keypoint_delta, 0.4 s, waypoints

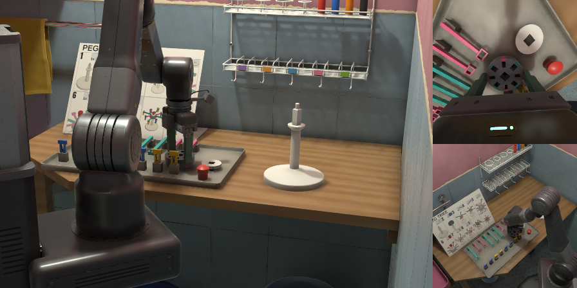R -93 567 1643, 0 100 0, 52 0 -85, 79. Base. Camera 609, 0 31 95, 100 -1 0

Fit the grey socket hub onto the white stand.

R537401490517500496485500505 B500500500
